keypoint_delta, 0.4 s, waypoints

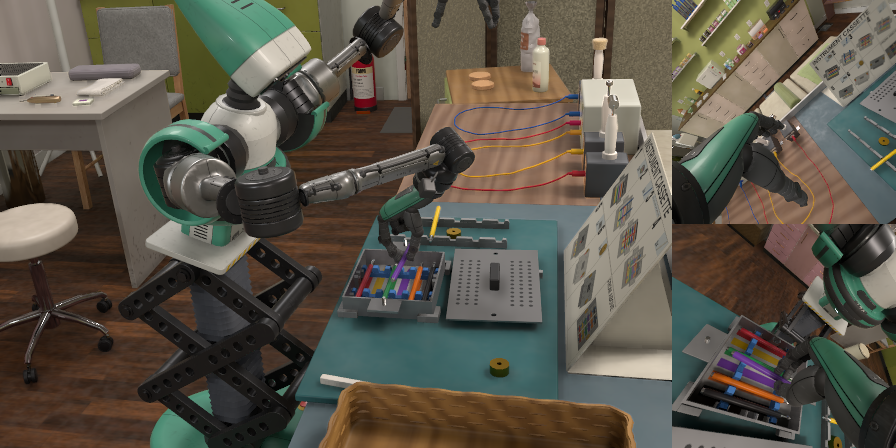R 69 682 1292, 7 100 -1, -93 7 37, 6, tips 15 36 124, 24 56 126, 6 57 125, -10 42 58, -22 40 53. L 237 355 1681, 0 100 0, -93 0 38, 96, tips 15 12 123, 21 -106 124, 4 -106 125, -13 -107 122, -28 -104 102. Base. Camera 765, -3 43 90, 100 8 0

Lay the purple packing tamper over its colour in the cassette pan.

R493519492496499505505499497t501506499i499496498m500496498r501500500l500500500 L500500500 B500500500
